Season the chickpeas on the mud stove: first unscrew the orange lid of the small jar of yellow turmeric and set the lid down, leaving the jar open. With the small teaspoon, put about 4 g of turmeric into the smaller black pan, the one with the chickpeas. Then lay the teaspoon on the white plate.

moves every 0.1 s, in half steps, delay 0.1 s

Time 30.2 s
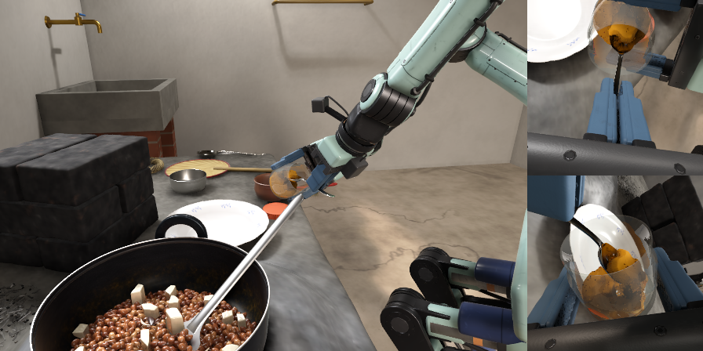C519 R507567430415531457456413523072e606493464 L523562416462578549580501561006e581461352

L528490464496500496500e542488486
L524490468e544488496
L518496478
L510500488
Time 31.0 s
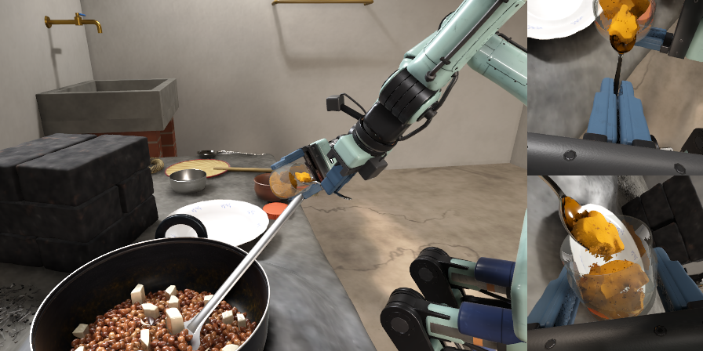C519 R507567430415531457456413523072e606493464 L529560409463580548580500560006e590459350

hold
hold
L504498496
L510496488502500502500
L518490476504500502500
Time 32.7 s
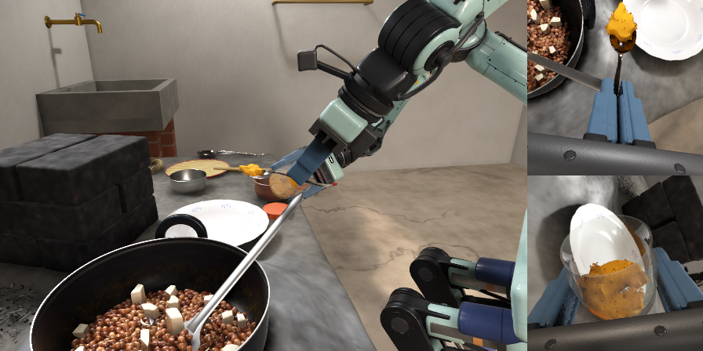C519 R507567429415531457456414525072e606493464 L507542372445580524540500592006e604457366

R506514480458514478500 L403538411500452508500
R506518476450518475500 L409550417496460508500
R506520474448520473500 L417554421490472508500
R506524474446520473500 L433550429478498510500
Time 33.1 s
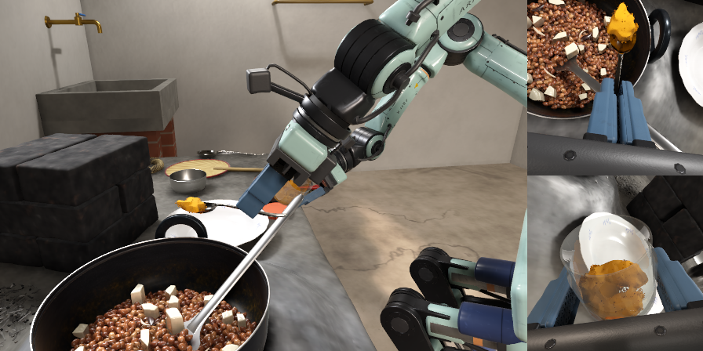C519 R508569426415531457449429548072e605495465 L490547356438578506512501599006e587459362

R506526474448518473500 L451538439466520510500
R506524478454516477500 L471524454458538506500
R504522482464512480500 L482510468456542504500
R504518484470510484500 L490502474456544504500
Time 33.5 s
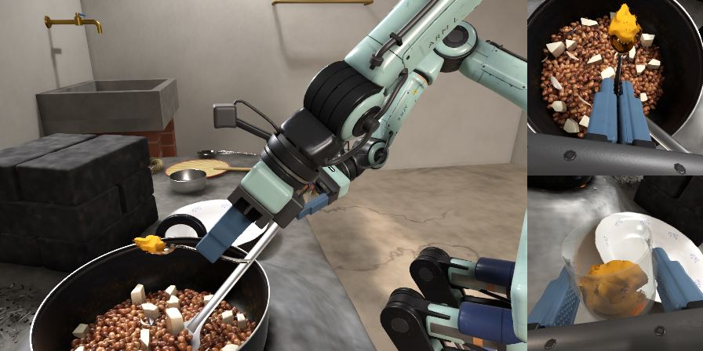C519 R509573422415531457447458573072e604498466 L480555344434575497517519597006e576463352

R502520486472510486500 L492500476456546504500
R504526484468512484500 L488496474448554503500
R504534484464514480500 L484492474440562503500
R504540482466512482500 L478486472428572505500
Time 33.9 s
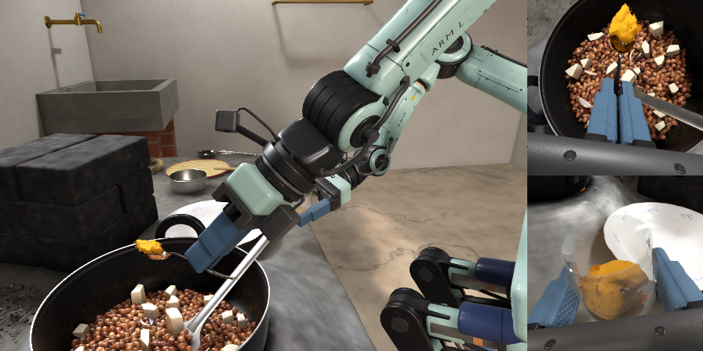C519 R509577419416531456449478583072e602502467 L478555340431572496543545578006e575464346

R502546486472510486500e486544512 L476482476422578505500
R502548490482506492500e486544510 L472478482416582505500
R502544496e488540508 L470474490414580505500
R502532500 L470472500410578505500
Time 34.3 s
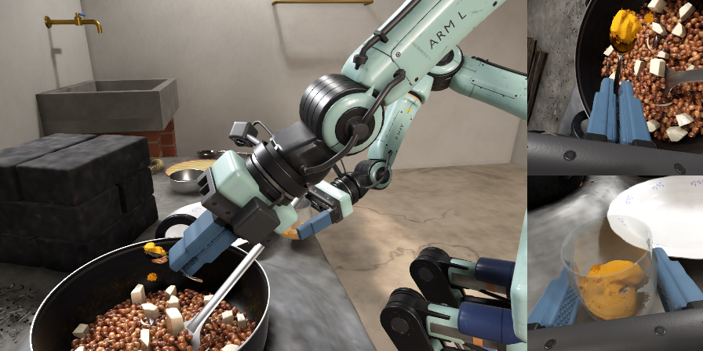C519 R510585416416531456453499588072e599510469 L473552336427568496566572523006e574465342

R500520500500500500500 L470472508410576505500
R500510500 L474476516412574503500
L476478522416568503500
L482484524428556503500
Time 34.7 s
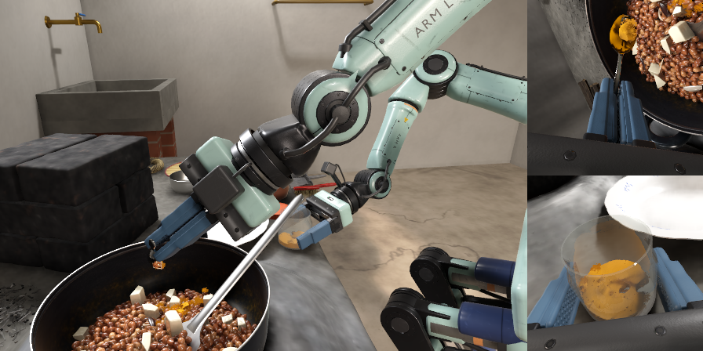C519 R510590416416531456454500589072e598514469 L468547336423563495557566452006e573465344

R500500500 L488488520444542503500
L494494514466526502500
L496496508482514500500
hold
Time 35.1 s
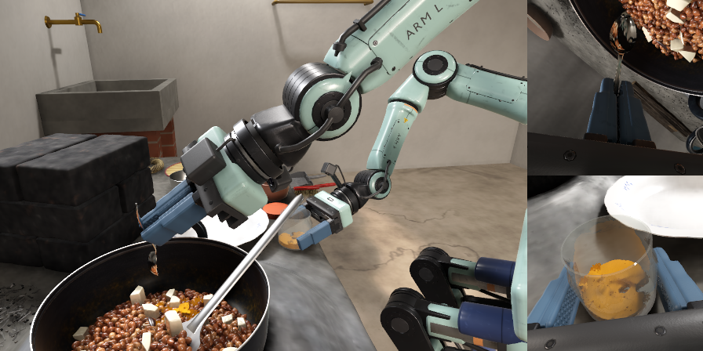C519 R510590416416531456454500589072e598514469 L466545340420560495537542417006e573465346

hold
hold
hold
hold
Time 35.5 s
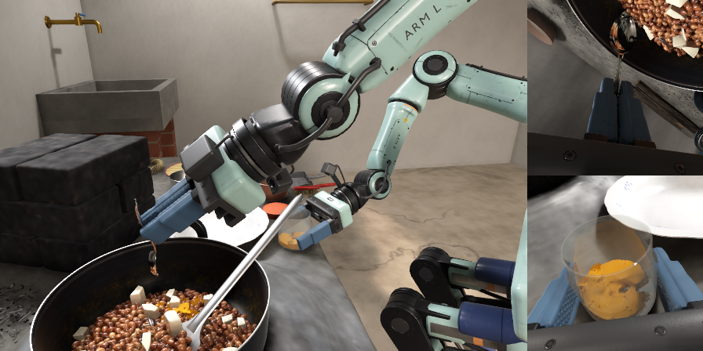C519 R510590416416531456454500589072e598514469 L465545340420560495535540415006e572465346

hold
hold
hold
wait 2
R500500500500500500512 L504498496512492500500
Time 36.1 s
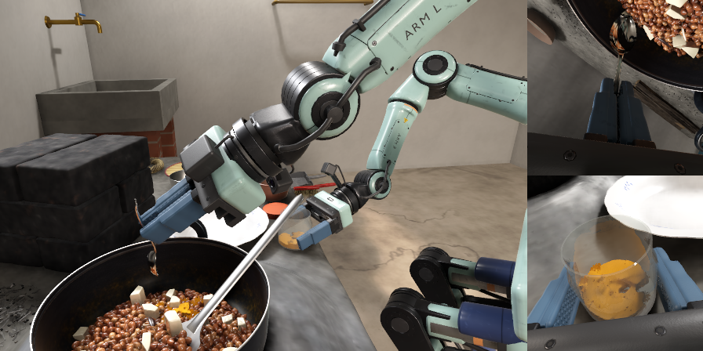C519 R510590416416531456454500589072e598514469 L465545340420560495535540415006e572465346

L506496490526480500500
L512496482548462497500
R502500502 L516496478566446497500
R512498506 L522496476582434497500
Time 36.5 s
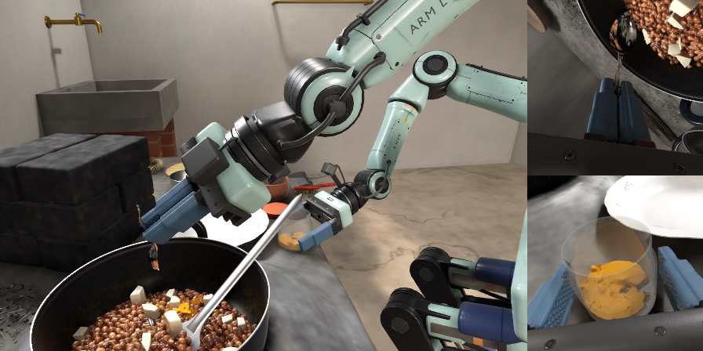C519 R510590416416531456454500589084e598514469 L467544338422562495548554431006e573465345

R526496514 L526496480592426497500
R542494524 L526496492594422495500
R554492529500500498500 L520496508588424495500
R554486535502500496500 L504496534572438493500e502498524
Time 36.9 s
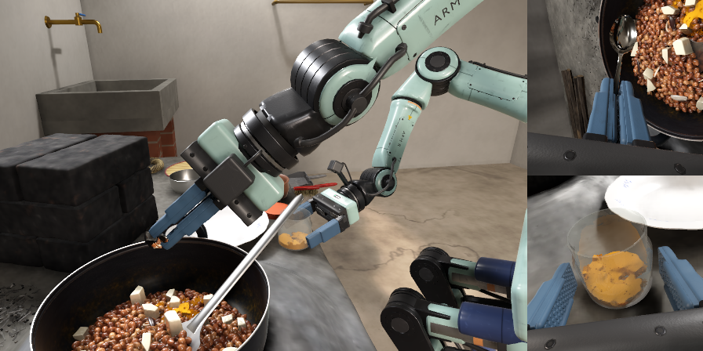C519 R515589419416531456454500589084e600512471 L471543336426567496567574496006e577463343

R550480537502500494500 L487494558556456491500
R542470544504500490506 L473494582546470491500
R539458552508500484500 L465498600540476490500
R535448560510500480504 L465504614536480490500
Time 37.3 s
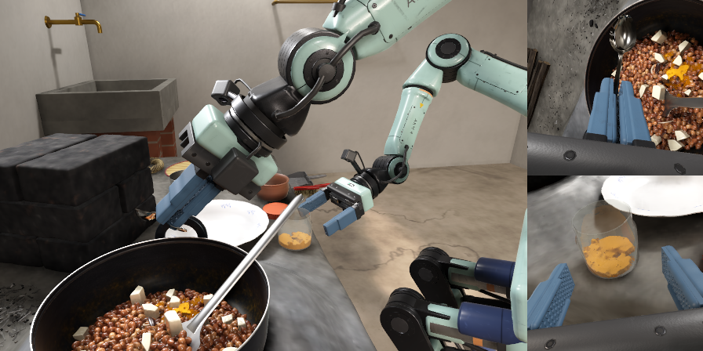C519 R524585426417535457454500589090e607505475 L469542346430571500566565539006e576464347

R531446560512500480500 L467514626536480488500
R525454554510500482500 L473518624534482488500
R516470534508500488500 L483516596526486492500
R506486518 L493512562518490496500
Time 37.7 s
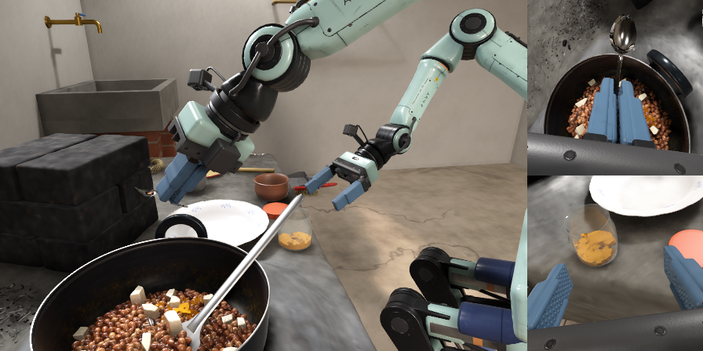C519 R529576436422548460454500589094e620491476 L463545367435576507565549558006e568467346

R502496504 L498510538510494498500
R500498502 L500512530508496496500
L500512528508496496500
R500498502500500498500 L500512528508496496500e490504512
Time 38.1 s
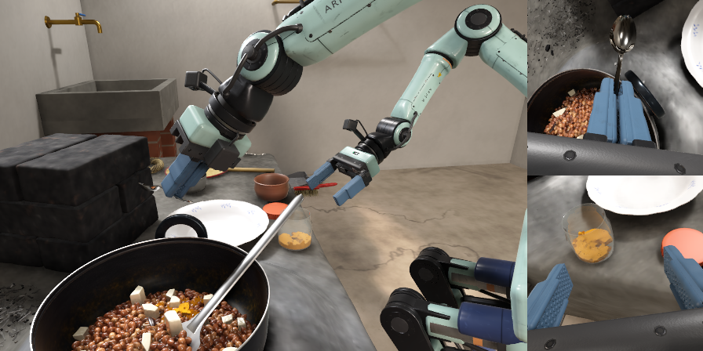C519 R530575437423549460454500589094e622489476 L463547375437577510563544564006e564470345

R500498502 L500510528508496498500e492502522
R500498504 L498510530508496498500e492500528
R502498502 L500510532508496498500e492502526
L502514534508494496500e492502528
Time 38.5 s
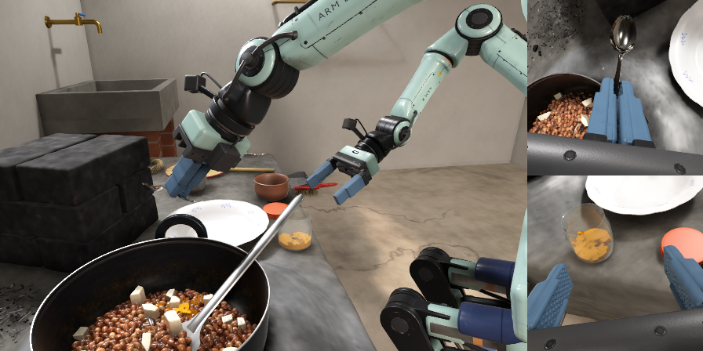C519 R530574438423550460454500589094e623489476 L463549380438577513562539568006e562471347

L504516536508494496500e492502532
R500500500 L504516538508494496500e492502534
L504518538508496496500e492504534
L504520538508494496500e492506534
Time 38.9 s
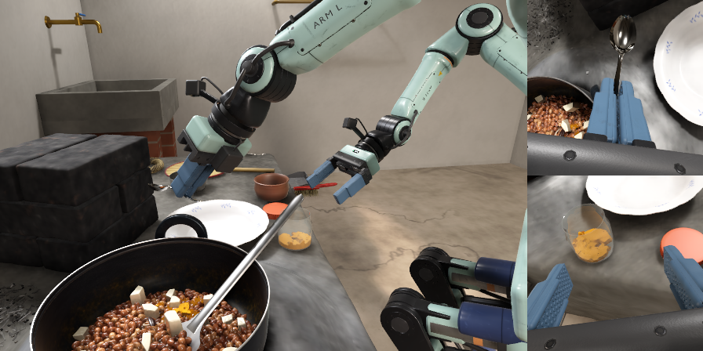C519 R530574438423550460454500589094e623489476 L464552386440578514561534572006e561471353

L504518538508494496500e492506532
L511530554512492492500e490508542
L517546578518488490500e489514562
L527566602522486488500e487522580
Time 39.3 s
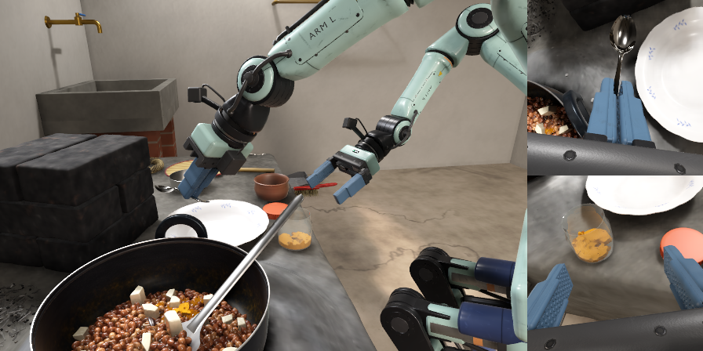C519 R530574438423550460454500589094e623489476 L465556394442580517559527576006e560472359

L533574612524484486500e487528586
L537580606524484486500e489530582
L539582600522484486500e487534576
L537584586518488488500e485538566
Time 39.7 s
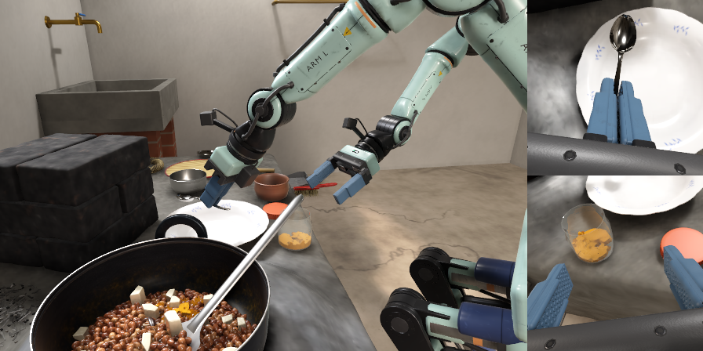C519 R530574438423550460454500589094e623489476 L471570414447582523553510584006e557477374

L529582566514490492500e483540554
L518576540508494494500e480538538
L510566518e476534520
L504550504e480526508
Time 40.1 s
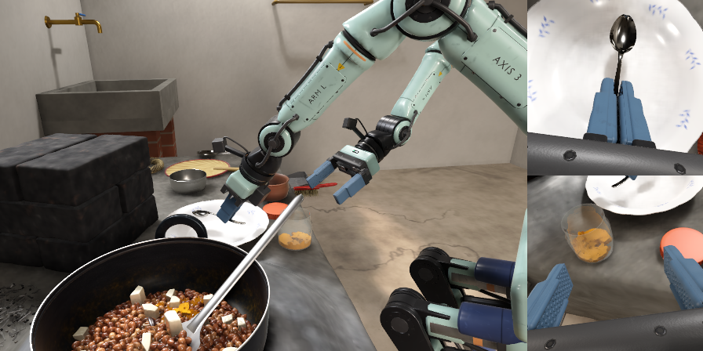C519 R530574438423550460454500589094e623489476 L476584425450583526548501588006e555484384

L500532500e484518502
L500518500e492510502
Le496504500
L500502500500500500522
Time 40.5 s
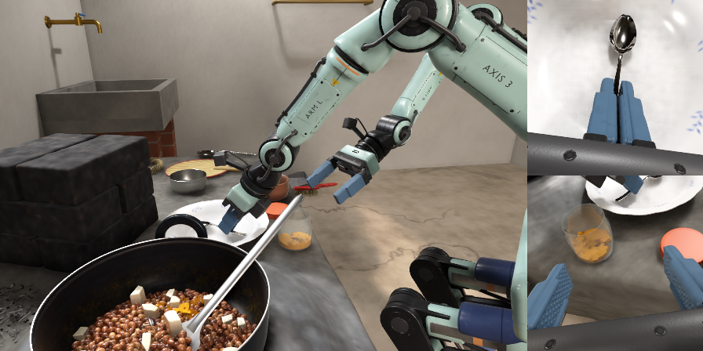C519 R530574438423550460454500589094e623489476 L476590425450583527548501588006e552488386

hold
L500500500
hold
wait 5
L500490500
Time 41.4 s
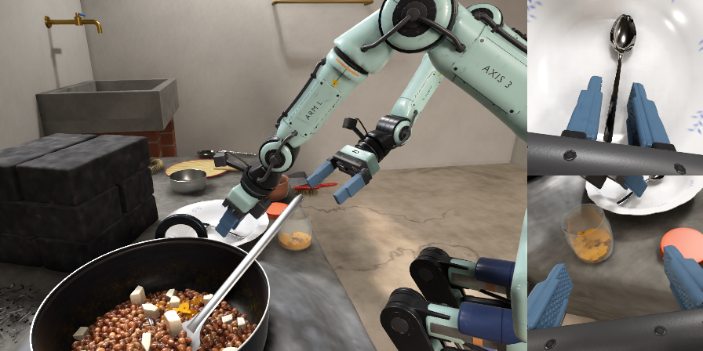C519 R530574438423550460454500589094e623489476 L476590425450583526548501588028e551488386

L500478500
L504454498
L510434494500500500529e536460494
L522412488e556444491
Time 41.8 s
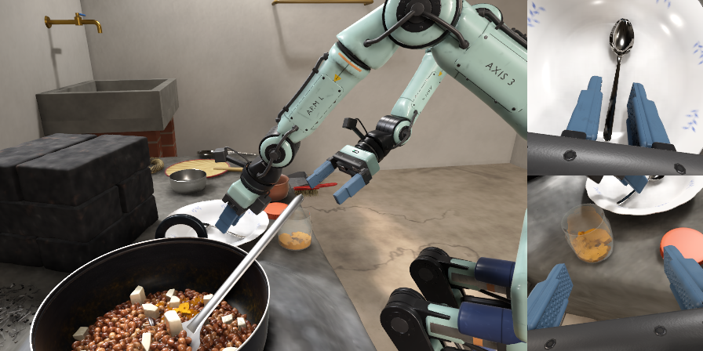C519 R530574438423550460454500589094e623489476 L476587425450583526548501588028e553486385

L534402482500500500540e572436491
L544396478500500500529e582434491
L544400478500500500517e584440491
L538418482e570454491
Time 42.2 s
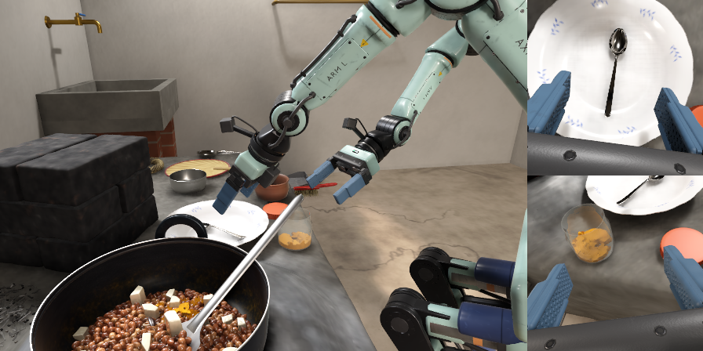C519 R530574438423550460454500589094e623489477 L481570422450582527548501588086e565475383

L526442486e550470491
L514470492e528484496
Le512494500
hold
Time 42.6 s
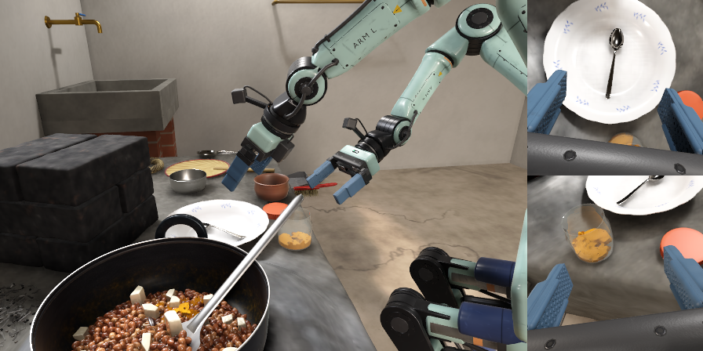C519 R530574438423550460454500589094e623489476 L487558419450582527548500588094e575468381

L500500500
hold
hold
hold
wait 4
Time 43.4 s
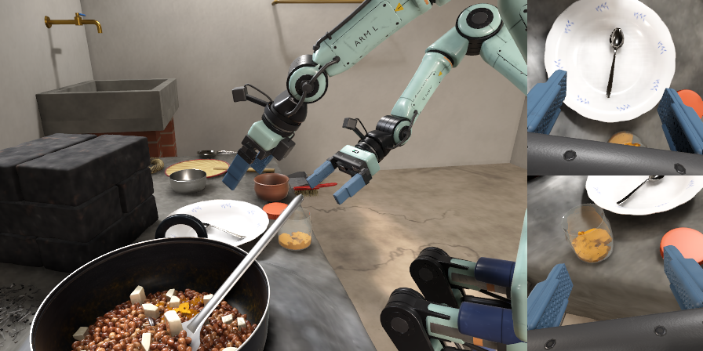C519 R530574438423550460454500589094e623489476 L487558419450583527548501588094e575468382

hold
hold
hold
hold
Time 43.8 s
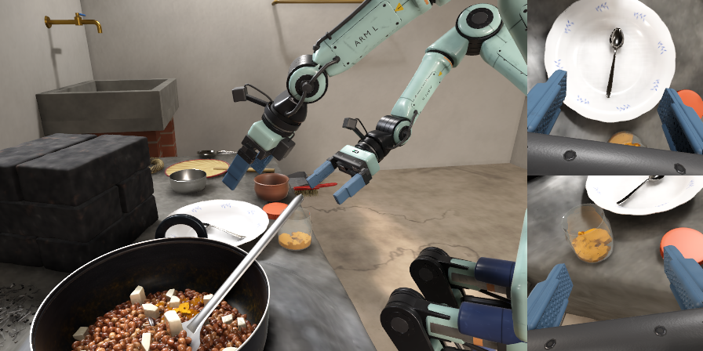C519 R530574438423550460454500589094e623489476 L487558419450583527548501588094e575468382

hold
hold
hold
hold
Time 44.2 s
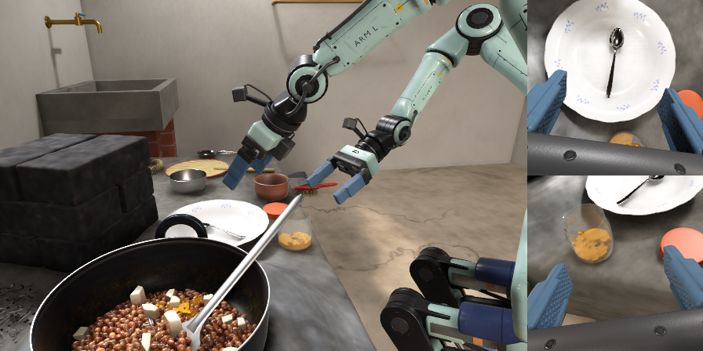C519 R530574438423550460454500589094e623489476 L487558419450583527548501588094e575468382

done
